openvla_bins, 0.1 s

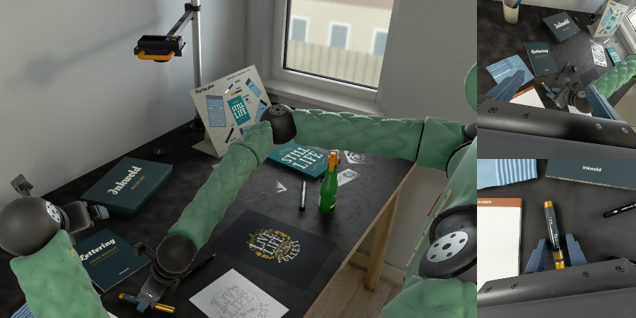R -236 362 1101, -44 70 56, 29 -48 83, 34. L -322 129 846, -5 14 99, 93 -37 10, 110. Base. Camera 882, 1 -87 -50

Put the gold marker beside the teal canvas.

128 128 128 128 128 128 22 128 128 128 128 128 128 255 128 128 128
